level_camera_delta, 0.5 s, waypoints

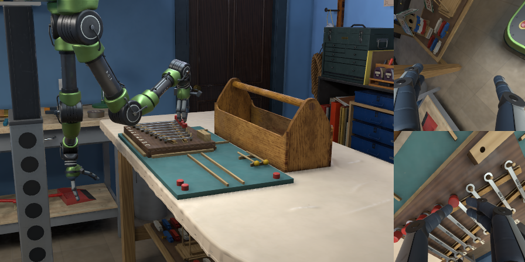R -60 445 2106, -1 100 -5, -25 -5 -97, 24, tips 0 -21 145, 12 20 146, -12 20 146. L -573 864 2321, 49 84 22, -52 49 -70, 126, tips 0 75 145, 12 -74 147, -12 -74 147. Base. Camera 1528, 0 23 97, 100 0 0

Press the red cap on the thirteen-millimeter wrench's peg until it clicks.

R498514489499500500501t500500500i500501500m500500500 L500500500500500500500 B500500500
